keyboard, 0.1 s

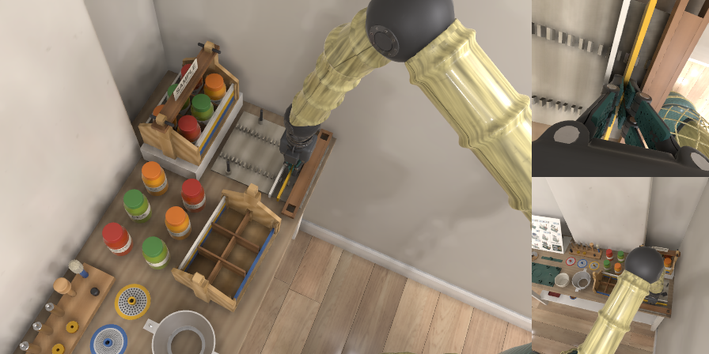R 122 1195 615, 0 100 0, 91 0 -41, 5. Camera 2003, 3 90 43, 100 -4 0

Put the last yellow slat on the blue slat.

> r14 x5
